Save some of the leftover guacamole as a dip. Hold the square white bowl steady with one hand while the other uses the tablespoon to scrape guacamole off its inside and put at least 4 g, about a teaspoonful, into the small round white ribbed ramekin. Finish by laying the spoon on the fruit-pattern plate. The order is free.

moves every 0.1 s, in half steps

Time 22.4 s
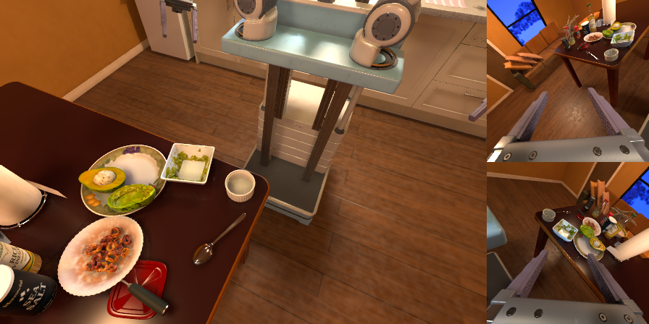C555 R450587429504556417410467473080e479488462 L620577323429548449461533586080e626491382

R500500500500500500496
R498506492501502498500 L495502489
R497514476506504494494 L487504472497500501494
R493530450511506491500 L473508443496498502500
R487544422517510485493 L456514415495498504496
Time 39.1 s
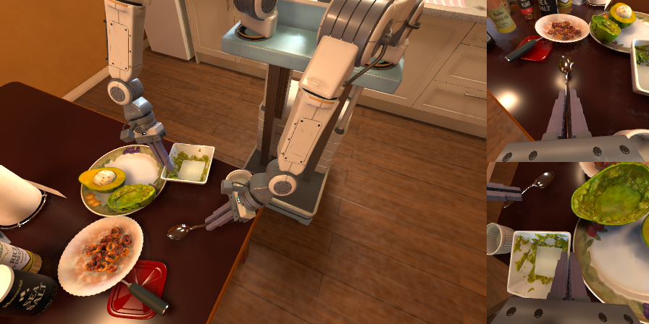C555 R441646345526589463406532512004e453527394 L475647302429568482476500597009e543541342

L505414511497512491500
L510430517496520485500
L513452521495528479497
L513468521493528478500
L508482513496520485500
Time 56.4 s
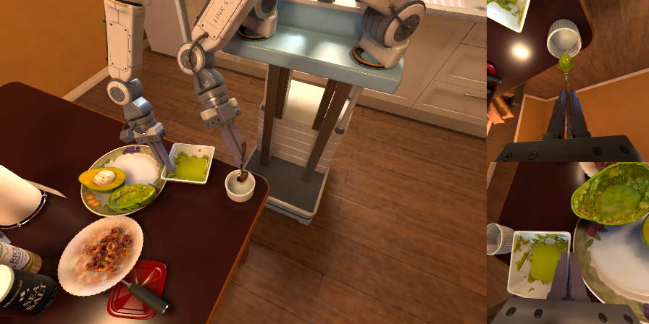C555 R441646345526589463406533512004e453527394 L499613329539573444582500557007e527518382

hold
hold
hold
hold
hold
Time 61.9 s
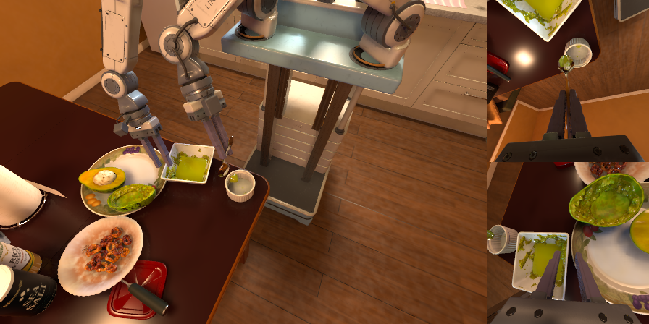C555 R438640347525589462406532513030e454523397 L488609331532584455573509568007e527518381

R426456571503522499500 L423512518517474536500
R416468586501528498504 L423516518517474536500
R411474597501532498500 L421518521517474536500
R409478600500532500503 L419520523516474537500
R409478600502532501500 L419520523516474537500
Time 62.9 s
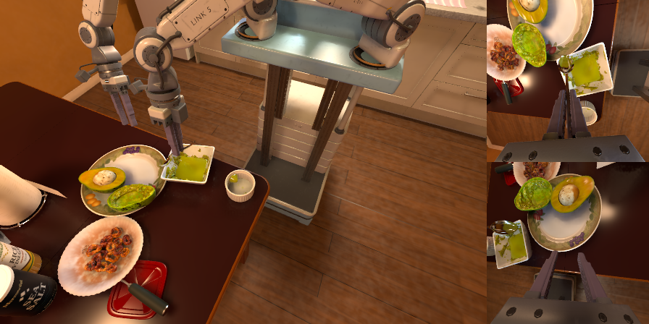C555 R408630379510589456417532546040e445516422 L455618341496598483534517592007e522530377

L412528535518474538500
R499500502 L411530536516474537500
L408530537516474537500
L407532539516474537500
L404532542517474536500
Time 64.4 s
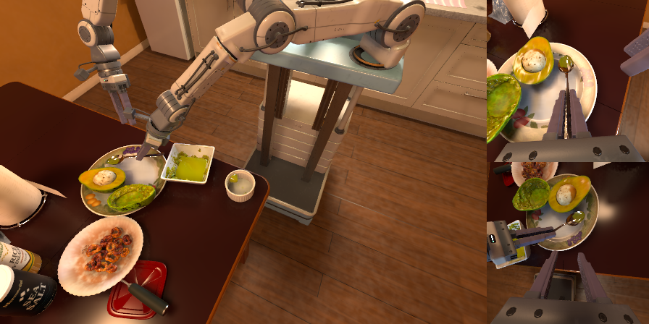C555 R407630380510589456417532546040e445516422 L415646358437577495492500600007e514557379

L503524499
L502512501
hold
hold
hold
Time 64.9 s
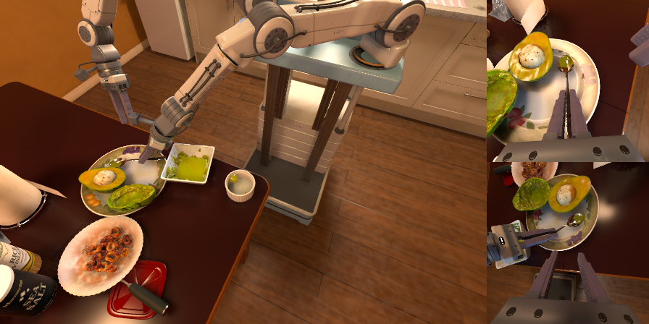C555 R407630380510589456417532546040e445516422 L415650358436576494491501600007e514559379

L500500500502500501514
hold
hold
hold
L503494499
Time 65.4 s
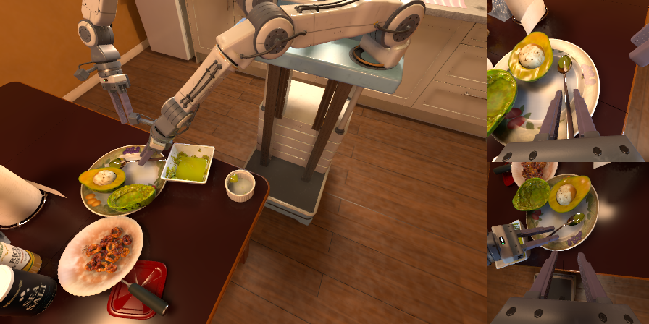C555 R407630380510589456417532546040e445516422 L415650358435576494491500600021e514559379

L506482502
L513460502500502500505
L523434506
L535414509501500498507
L547402512
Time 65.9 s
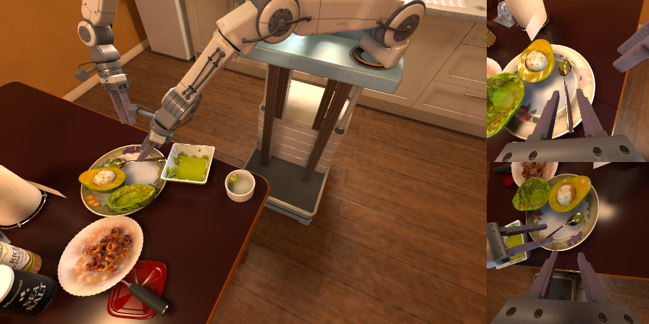C555 R407630380510589456417532546040e445516422 L418641358435576495492500600033e515548379

L555398515499500497506
L561398517498500499500
L557410516
L547430512
L532456510
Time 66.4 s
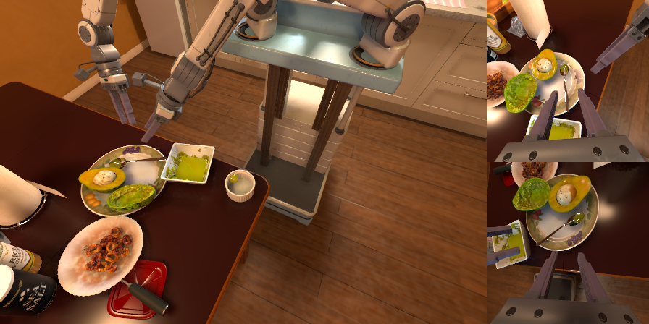C555 R407630380510589456417532546040e445516422 L429621361436576494492501600039e523525382

L518478505
hold
hold
hold
hold
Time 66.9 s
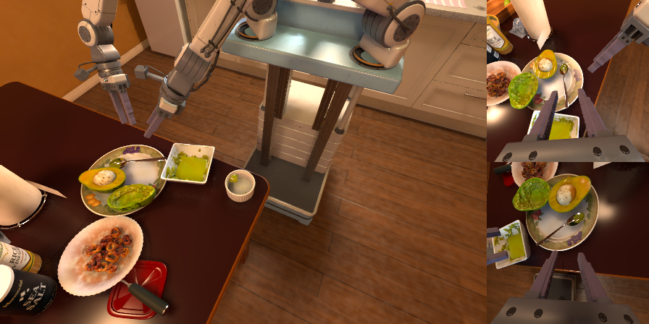C555 R407630380510589456417532546040e445516422 L431618362436576494492500600039e525521382

hold
hold
hold
hold
hold
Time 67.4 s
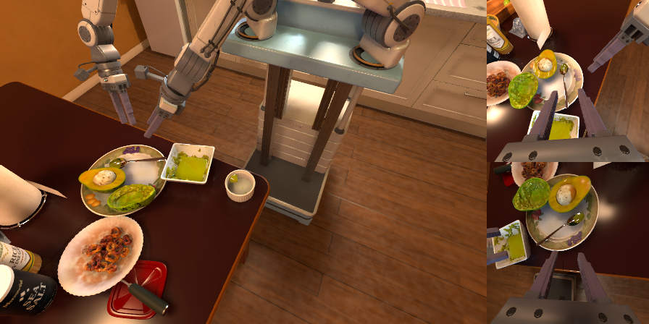C555 R407630380510589456417532546040e445516422 L431618362436576494492500600039e525521382

hold
hold
hold
hold
L500498500
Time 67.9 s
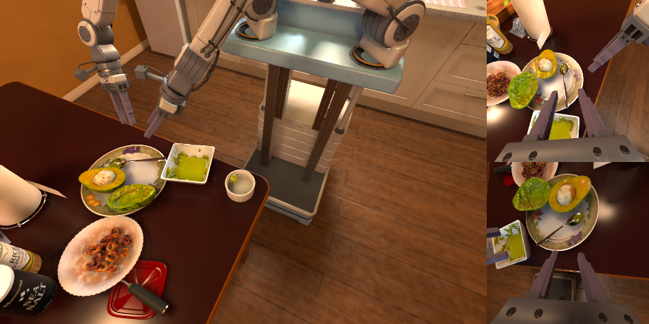C555 R407630380510589456417532546040e445516422 L431618362436576494492500600039e525521382

hold
hold
hold
hold
hold
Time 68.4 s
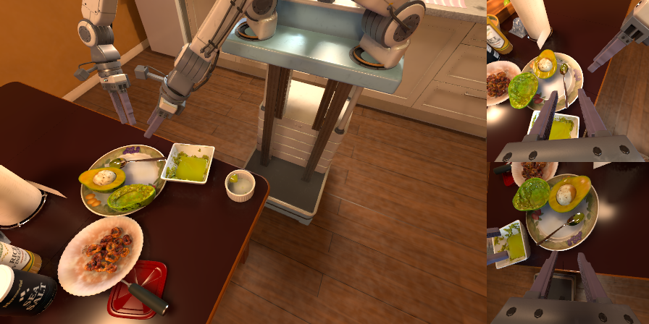C555 R407630380510589456417532546040e445516422 L431618362436577494492500600039e525521382

done
